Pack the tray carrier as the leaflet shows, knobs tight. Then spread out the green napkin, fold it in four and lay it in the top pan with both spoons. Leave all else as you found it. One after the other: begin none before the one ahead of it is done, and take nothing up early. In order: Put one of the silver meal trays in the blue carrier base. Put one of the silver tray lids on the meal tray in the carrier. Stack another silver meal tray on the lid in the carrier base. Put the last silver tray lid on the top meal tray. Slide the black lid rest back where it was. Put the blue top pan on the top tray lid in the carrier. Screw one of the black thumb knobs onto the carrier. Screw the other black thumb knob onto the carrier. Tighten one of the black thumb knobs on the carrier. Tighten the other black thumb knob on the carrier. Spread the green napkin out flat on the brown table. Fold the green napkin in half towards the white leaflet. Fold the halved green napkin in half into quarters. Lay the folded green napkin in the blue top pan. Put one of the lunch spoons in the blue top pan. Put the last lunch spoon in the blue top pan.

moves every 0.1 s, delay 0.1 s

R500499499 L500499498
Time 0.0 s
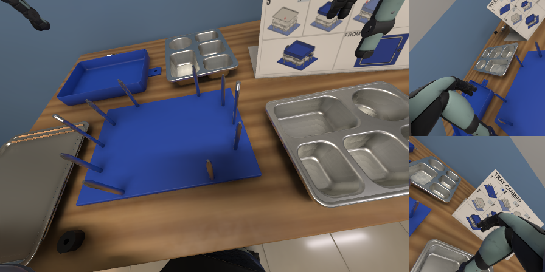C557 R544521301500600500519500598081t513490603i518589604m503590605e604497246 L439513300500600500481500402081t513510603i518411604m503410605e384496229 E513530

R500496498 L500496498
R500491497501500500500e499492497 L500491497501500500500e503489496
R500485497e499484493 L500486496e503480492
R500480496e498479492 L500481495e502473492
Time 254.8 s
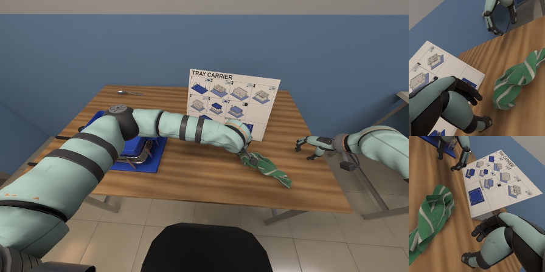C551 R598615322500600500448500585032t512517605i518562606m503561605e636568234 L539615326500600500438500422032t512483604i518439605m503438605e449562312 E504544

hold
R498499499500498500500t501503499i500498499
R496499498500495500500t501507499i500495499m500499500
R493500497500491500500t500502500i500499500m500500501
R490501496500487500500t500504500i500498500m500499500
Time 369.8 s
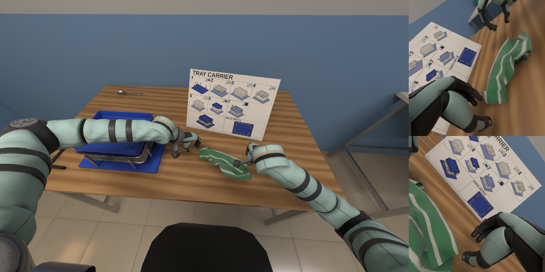C551 R546623320500600502525498597028t513519604i518559605m503560605e597609260 L489627336500600500416499445030t512482605i518439606m503439606e404560300 E504544

R492506498501514500500 L509501498500518500500
R493507497500513500500 L510501499500518500500
R494508498500512499500 L510501498500518500500
R495512499501509499500 L509501498501518500500
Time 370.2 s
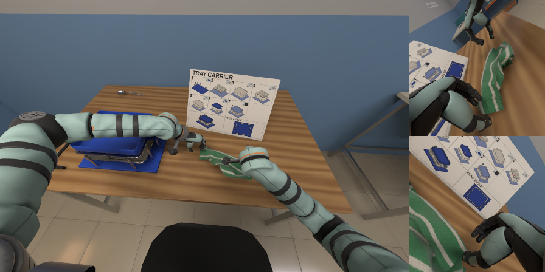C551 R543627320501600503544497590028t513519604i518559605m503560605e586616258 L494628335500600500405499470030t512482605i518439606m503439606e409559303 E504544

R495516498501506500500 L510501498501518500500
R496517498 L510501498500517500500
R496517499500502500500e506497503 L509502498500516500500
R498513499 L507507498500512501500
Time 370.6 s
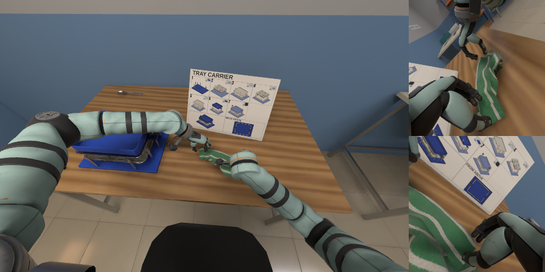C551 R541634319502600503551496586028t513519604i518559605m503560605e585616257 L498629335500600500400500496030t512482605i518439606m503439606e414563305 E504544

R499509499 L505514499500508503500
R500507499 L502516499500504504500
R500507499 L500514499501501503500
R500507499 L500512499
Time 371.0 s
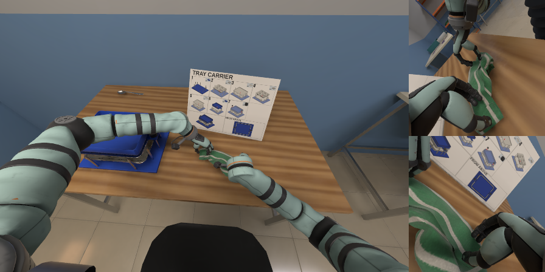C551 R540639319502600503552496585028t513519604i518559605m503560605e587616257 L499635335496600500400496507030t512482605i518439606m503439606e418567305 E504544

R500507499 L500510499
R500506499 L500508499
R500505499 L500507499
hold
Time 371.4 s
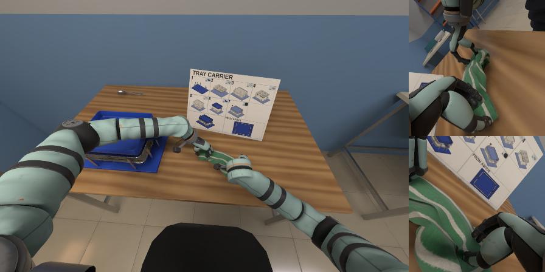C551 R540642320502600503552496585028t513519604i518559605m503560605e588615258 L499640335495600500400495507030t512482605i518439606m503439606e420570305 E504544

hold
L501499500
hold
hold
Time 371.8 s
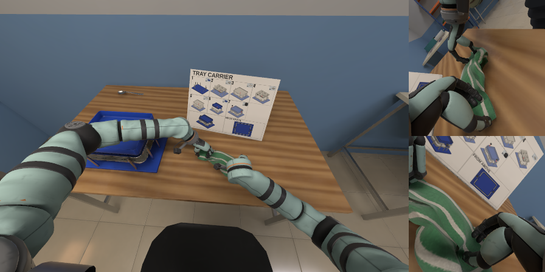C551 R540642320502600503552496585028t512519604i518559605m503559605e588615258 L500641335495600501400495507030t512482605i518439606m503439606e420570306 E504544

R500504499500500500500
Ri500501500
Rt501499501 L501498501
hold
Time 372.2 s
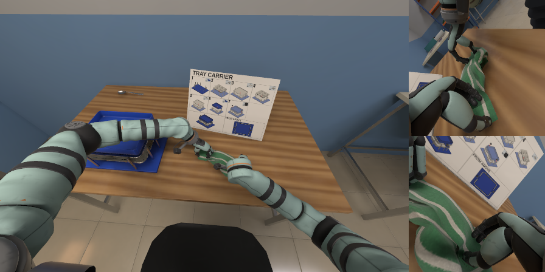C551 R540642320501600503552497585027t512519604i518559605m503559605e588615258 L500641335495600501400495506030t512482605i518439606m503439606e420570306 E504544

Ri500501501m501501500
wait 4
Rt501505500i500494500m499495500 Lt501494500i500507500m500506500
hold
Ri500493500 Lt500494500i500507500m500506500
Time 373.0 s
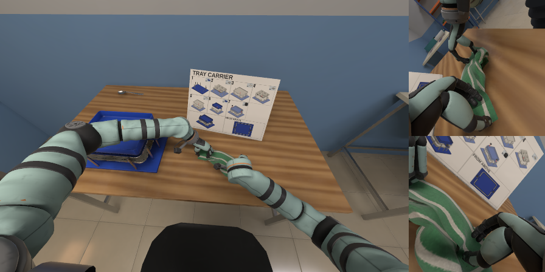C551 R540642320501600503552497585025t512520605i517557606m504558605e588616258 L500641336495600501400495506025t513480605i518442606m503442606e420570306 E504544

Rt501500500i500493500m500495500 Lt500495500i500507500m500506500
Ri500493500m500495500 Lt500496500i500507500m500506500
Ri500492499m500495500 Lt500495500i500507500m500506500
R501505499i500497499m500495500 Lt500495500i500508500m500506500
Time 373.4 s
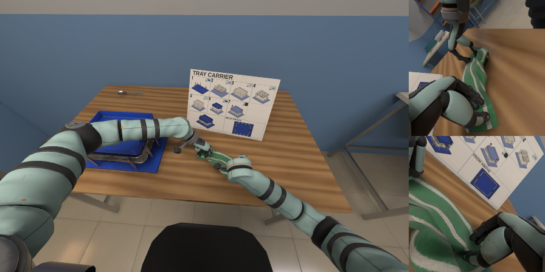C551 R540641320501600503552497585019t512519605i518551606m503552605e588615258 L500641336495600501400495506011t513474605i518451606m503449606e420570306 E504544

Ri500498499m500495500 Lt500495500i500508499m500506500
Rm500495500 Lt500494499i500508498m500506499
Rm500495500 Lt500494500m500506499
Rm500494500 Lt500495500m500506500
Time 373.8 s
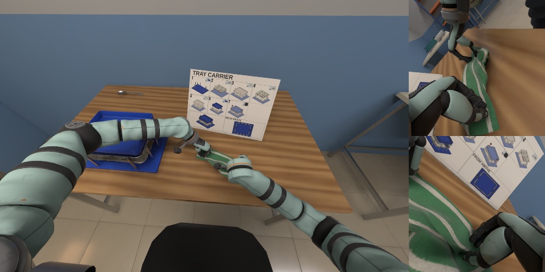C551 R540642320501600503552497585015t512520604i518548605m503547606e588615258 L500641336495600501400495507000t513468605i518459605m503457605e420570306 E504544

Rm500494500 Lt500494500m500505500
Rt501505499i500498499m500498499 Lt500492499
Rt501513498i500494498m501497498 Lt501493498i499504499
Rt501518496i499491497m501496497 Lt501487496i498508497m501504498
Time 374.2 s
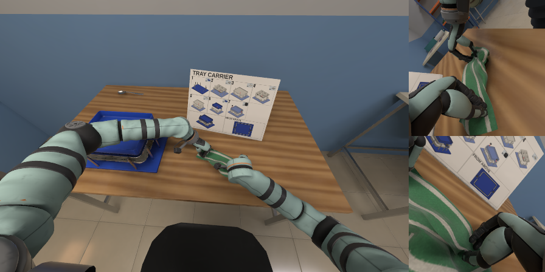C551 R540642320501600503552497585012t513520604i518546605m503544605e588615258 L500641335495600501400495506000t512466606i518458605m503461606e420570306 E504544

Rt502518496i499491497m500496498 Lt502480493i498513494m501506497
Rt501513496m500497498 Lt503479492i498514494m501507496
Ri500494498m500496499
Rt501512496
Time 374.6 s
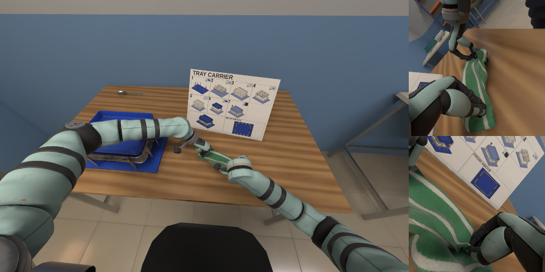C551 R540642320501600503552497585000t513529603i517541604m503541604e588615258 L500641336495600501400495506000t512463605i518460605m504462605e420570306 E504544

Ri500493497m500495498
Rt501513496i500493497
Rt501514496i500492497m501495498
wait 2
Rt501515495i498492497m500495498
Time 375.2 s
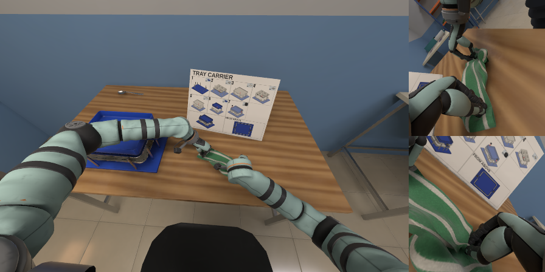C551 R540642320501600503552497585000t514528604i519540604m504540605e588615258 L500641336495600501400495506000t512462605i519460605m504462605e420570306 E504544

Rt501521492i497489495m500493497 Lt504475489i497516492m501507496
Rt502522491i497487494m500492496 Lt504474488i497517491m501508495
Rt502523491 Lt504474488
Rm499492496 Li497517491
Ri498486493
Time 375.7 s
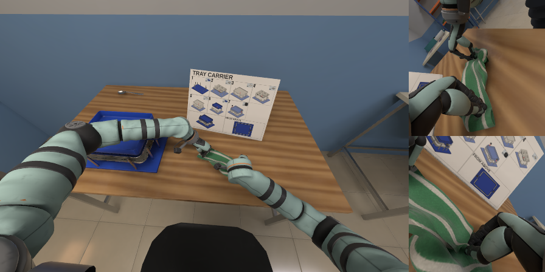C551 R540642320501600503552497585000t514528604i518540605m506540605e588615258 L500641336495600501400495506000t511460604i518461604m503462605e420570306 E504544

Rt502524490
hold
Rm498492496
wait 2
Rm501492496
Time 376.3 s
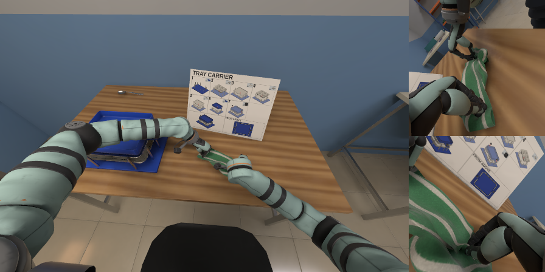C551 R540642320501600503552497585000t513528604i518540605m503539605e588615258 L500641335495600501400495506000t511460604i518461604m503462605e420570305 E504544

Rt503525490i498485493
Rm502492496
Ri498485492m502492496
Rt503526489i498485492
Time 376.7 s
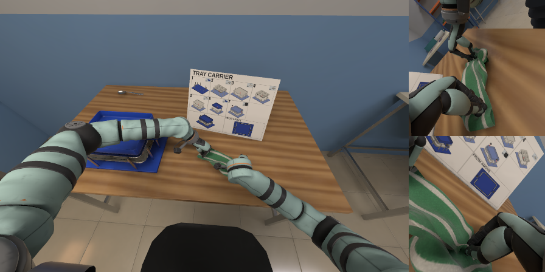C551 R540642320501600503552497585000t513528604i518539605m503538605e588615258 L500641335495600501400495506000t511460604i518461604m503462605e420570305 E504544

R500503498 L500498499
R500498499t502525490 L497493500t504477489i497515492m502508495
R500491499 L494486500
R500482499e495501502 L492480499
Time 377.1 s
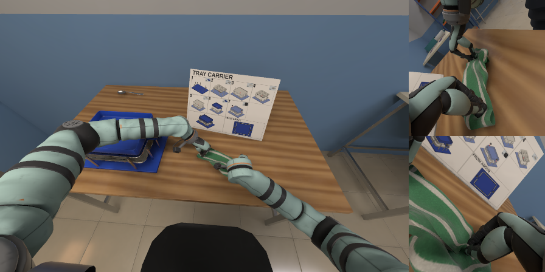C551 R540640320501600503552497585000t514528604i518539605m504538605e587616257 L498638335495600501400495507000t511460604i518461604m503462605e418568305 E504544

R500477498t502524490i498486493e492501502 L491477499
R500479498e490502501 L492480499t504478490m502507496
R499485499 L494485499
R500492499 L497492499
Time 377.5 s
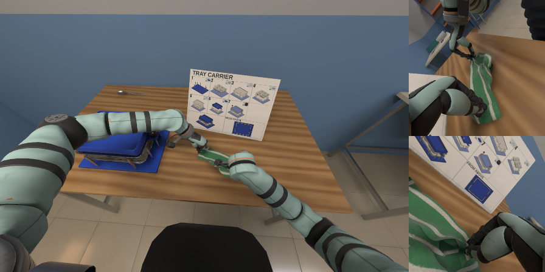C551 R540632320501600503552497585000t514528605i518540605m504537605e583617257 L495630335495600501400495506000t511460604i518461604m502462605e414563305 E504544

hold
Rt502524491 Lt502503500i499497501m501496500
Lt501504500i500497501
hold
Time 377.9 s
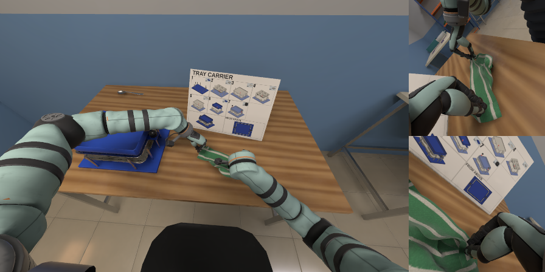C551 R540632319502600503552497585000t514528605i518540605m504538605e583617257 L495630335495600501400495506000t511462604i518457606m503460605e414563305 E504544

Li501501500
Lt500499499i500502499
Rm500497498
L500499498t500500499i500501500
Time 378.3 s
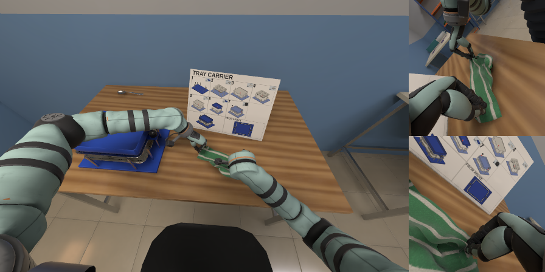C551 R540632319502600503552497585000t513531604i518540605m504534603e583617257 L495630335495600501400495506000t511463604i519459605m503459605e414563305 E504544

Lt500499499
Lm499499500
Lt500498499i500501500
Lt500498499
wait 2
L500499499500498500500t500501500i500499500m500498501
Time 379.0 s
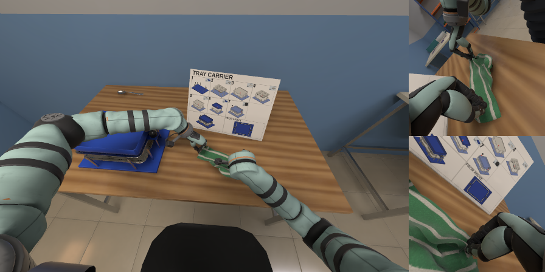C551 R540632319502600503552496585000t513531604i518540605m504534603e583617257 L495630335495600501400495506000t512462603i519458606m502459605e414563304 E504544

L500499500500496500500t499511502i501490502m499490502
L501499500500493500500t499520501i501482501m500482501e500495501
L502500500501488499500t500521500i500480500m500480500
L503500500501484499500t501514500i499486499m501487500
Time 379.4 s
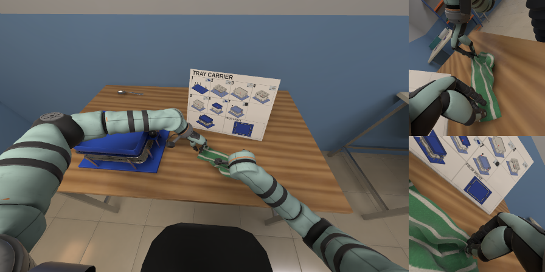C551 R540632319502600503552496585000t513531604i518540605m504534603e583617257 L495630336495600500400495498016t511475604i520446607m502446606e413561305 E504544

L503500499501482499500i498494499m501494500
L502500500501482499500t501502500
L502499500501482498500
L503500500501481498500t501499500i499501499
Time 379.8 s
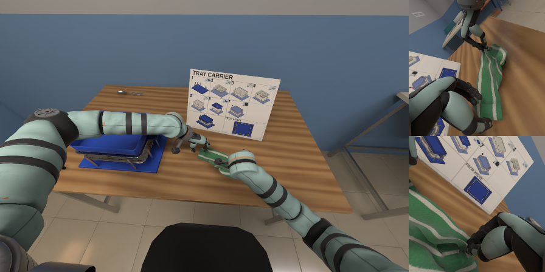C551 R540632319502600503552497585000t513531604i518540605m504534603e583617257 L496631336497600501404497471035t512485604i518437606m503437606e412559304 E504544

L503500500501481499500
L503500500501481499500
L503500500501481499500
L503500500501482498500
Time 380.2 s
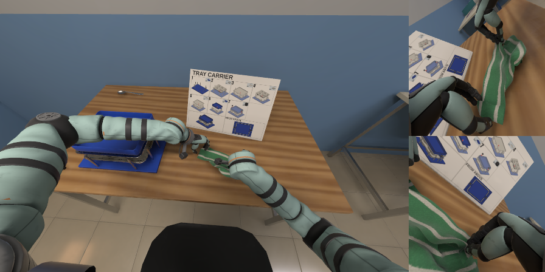C551 R540632319502600503552497585000t513531604i518540605m504534603e583617257 L497631337499600501417500445034t512484604i518438605m503437606e412564303 E504544

L503500500501482498500
L503501500501481499500
L502501500501481499500
L503500500501482498500
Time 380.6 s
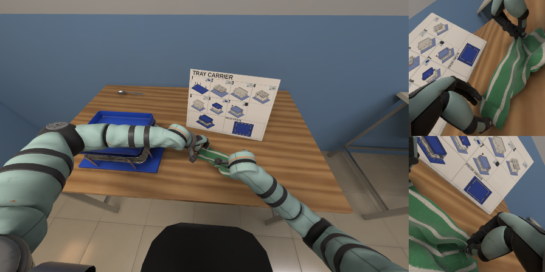C551 R540632319502600503552497585000t513531604i518540605m504534603e583617257 L499632337500600502435502424034t512484604i518438605m503437606e413571302 E504544

L503500500501482499500
L502506500501485499500
L501515500500490499500
L501519500500495500500
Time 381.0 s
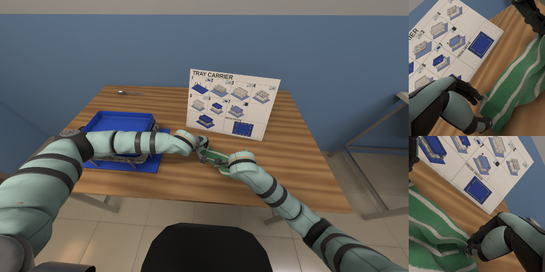C551 R540632319502600503552497585000t513531604i518540605m504534603e583617257 L499635338502600504456504410034t512484604i518438605m503437606e416578301 E504544

L501517499e506509498
L500513498e503505499
L500509498
L500505499
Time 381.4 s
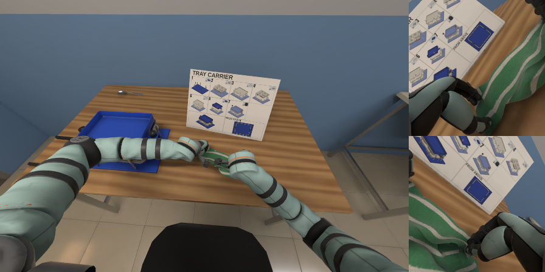C551 R540632319502600503552496585000t513531604i518540605m504534603e583617257 L500642338502600504458504409034t512484604i518438605m503437606e418580300 E504544

Lt501498501i500502501m500504500
Lt501497501i500504501m500506500
R500499501 Lm500506499
Lt501496500i500506499m500506499
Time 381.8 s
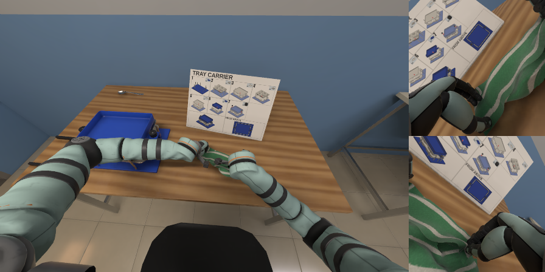C551 R540632320502600503552496585000t513531604i518540605m504534603e583617258 L500642338501600503458504409030t512483604i518440606m503441606e418580301 E504544

Lt501495500i500507500m500506500
Li500506500
Lt501500500i500505500m500505500
Li500507500m500506500
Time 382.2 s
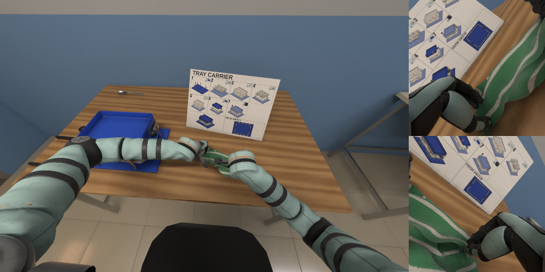C551 R540632320502600503552496585000t513531604i518540605m504534603e583617258 L500642338501600503458503409023t512482605i518446606m503447606e418580301 E504544

Li500507500m500506500
Li500507499m500506499
Li500508499m501506499
Li500507499m501506500
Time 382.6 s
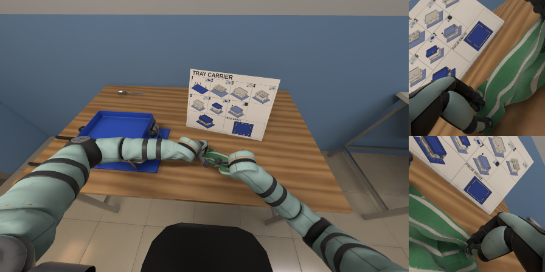C551 R540632320502600503552496585000t513531604i518540605m504534603e583617258 L500642338501600503458504409018t512484604i518453606m503453605e418580301 E504544

Li500506499m500505500
Li500506498m500505500
Lt501497500i500502499
Lt501492499i500502499m500501499
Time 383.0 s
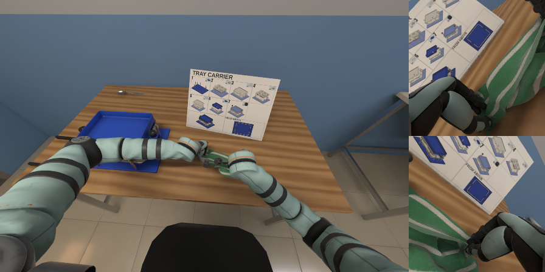C551 R540632320502600503552496585000t513531604i518540605m504534603e583617258 L500642338501600503458504409011t512483604i518461604m503459605e418580301 E504544

Lt501488499i499504499m500501499
Lt501487498i499505498m500502498
Li499505498
Lt501492498m500503499
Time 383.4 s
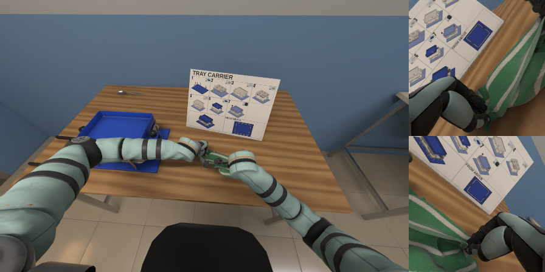C551 R540632320502600503552496585000t513531604i518540605m504534603e583617258 L500642338501600503458503409002t512477604i517463604m503461604e418581301 E504544

hold
Lt501492499
Li500504498
R500498500 L499502500t502489497i500506497m501503499
R500493500 L499497500t502483495i499510495m501506498
R500487502501499500500t502520492 L500491500t502481494m501507497
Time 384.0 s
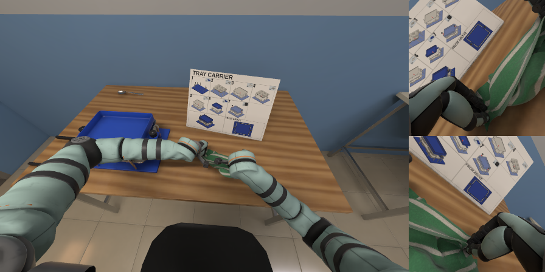C551 R540631320502600503552496585000t513531604i518540605m504534603e582618258 L500642338501600503458503409000t512475604i519464603m504462604e418580301 E504544

R500480507502496499500i498486493m500497499 L500484500501499500500
R499474513504494498500t502519492e503490518 L500478500t502481494
R498470516505492498500e507485524 L499472503502498499500i499511494
R499469518505491498500e509483525 L499467507504495498500
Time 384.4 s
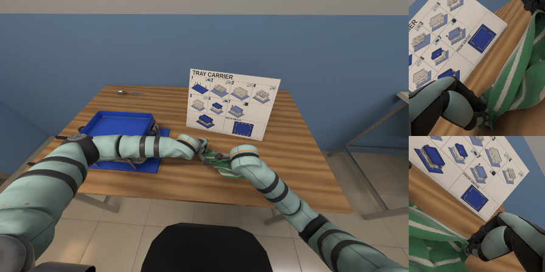C551 R540622324503600507546492588000t512531604i518541605m504534604e582614264 L500635338501600504459505409000t512475604i517463604m504463604e417576302 E504544

R500469520505491498500e510481525 L499464509505494498500
R500468521506491498500e511479525 L498462511506494498500
R499469521506492498500e513477524 L498462512506494498500
R500470521506492499500 L498462512506494498500
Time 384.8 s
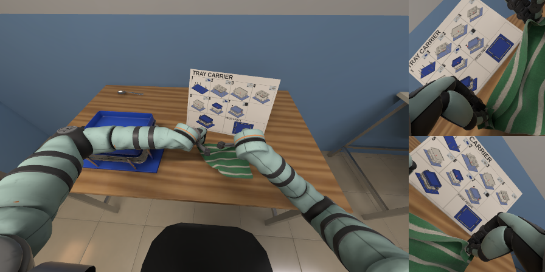C551 R539609334505599516533483593000t512532604i517541605m504534604e586606274 L499619343504599512468513406000t512474604i517463604m504463605e416570303 E504544

R500471522507493500500 L498463514506493497500
R500472523507493501500 L499464516507494496500
R500473525507493501500 L499465518507494495500e500486504
R501473526508494501500 L498466519507495495500
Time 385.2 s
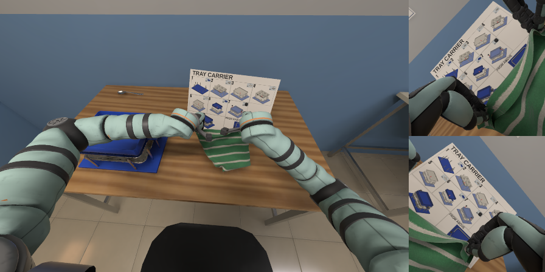C551 R539598343503597524524476594000t512531604i517540605m504534604e590598281 L498605350507597521476522405000t512474604i517463604m504463605e416566305 E504544

R502474526508494502500 L499467521508495494500
R501475526508494503500 L499469523509495493500
R501476526508495502500e509479509 L499469524509495493500
R501476526508495502500 L499469523508496493500
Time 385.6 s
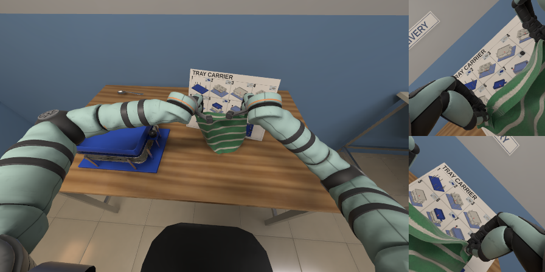C551 R539586357497593537516464592000t512531604i517540605m504534604e595585287 L498589361514593535488536408000t512474604i517463604m504463605e416560306 E504544

R501476525507494502500 L499470523508496493500
R501477523507495502500 L499472521508496494500
R500483517506496502500 L499478515507497495500e505494503
R500489510 L499485509505498497500
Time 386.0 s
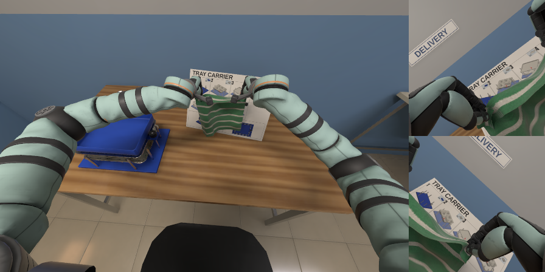C551 R539577368492589544510456589000t512531604i517540605m504534604e597580289 L497578371520587545496546411000t512474604i517463604m504463605e417558307 E504544

R500494504502499501500 L499493504
L500497500
hold
R500498498
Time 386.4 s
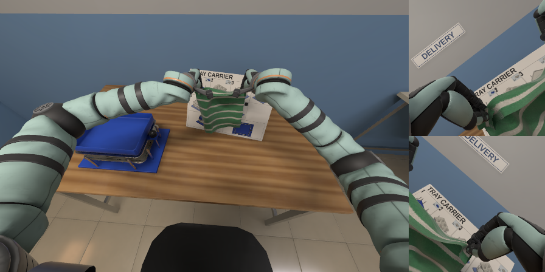C551 R539574371490588547509454588000t512531604i517540605m504534604e597579290 L497574374521585549499550413000t512474604i517463604m504463605e417557307 E504544

hold
hold
hold
hold
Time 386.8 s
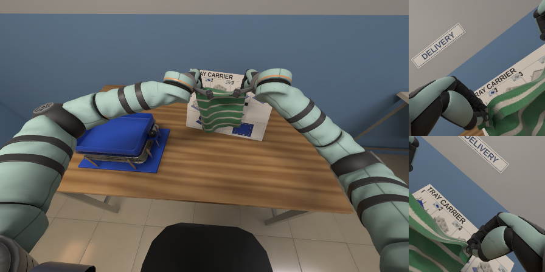C551 R539574371490588547509454588000t512531604i517540605m504534604e597579290 L497574374521585549499550413000t512474604i517463604m504463605e417557307 E504544

hold
hold
hold
hold
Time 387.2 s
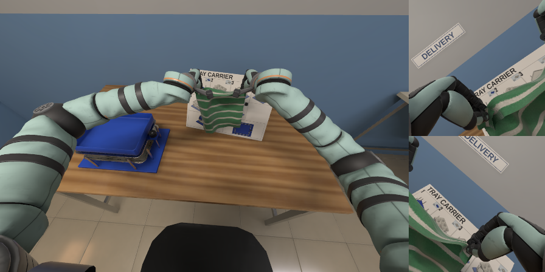C551 R539574371490588547509454588000t512531604i517540605m504534604e597579290 L497574374521585549499550413000t512474604i517463604m504463605e417557307 E504544

hold
hold
hold
hold
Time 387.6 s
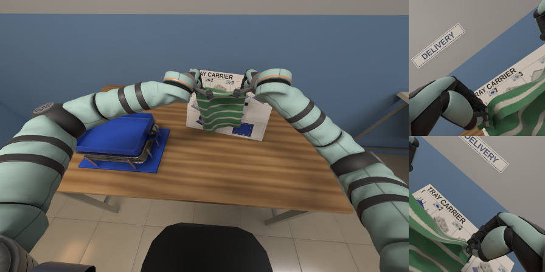C551 R539574371490588547509454588000t512531604i517540605m504534604e597579290 L497574374521585549499550413000t512474604i517463604m504463605e417557307 E504544

hold
hold
hold
hold
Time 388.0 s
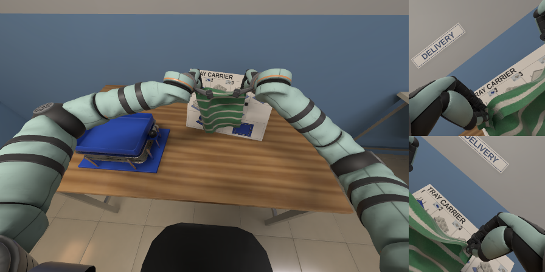C551 R539574371490588547509454588000t512531604i517540605m504534604e597579290 L497574374521585549499550413000t512474604i517463604m504463605e417557307 E504544

L500498499500499499500
R500499499 L500498499500498499500
L500499499500496500500
R501499499 L500499498500492500500
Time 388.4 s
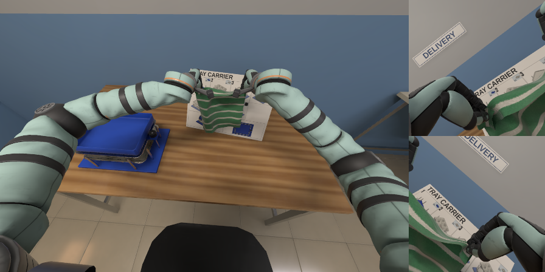C551 R539574371490588547509454588000t512531604i517540605m504534604e597579290 L497574374520585549502550413000t512474604i517463604m504463605e418558307 E504544

L500498498500488500500
R501498498 L500498499500485500500
L501499499500484501500
R501498499 L501499499500483501500
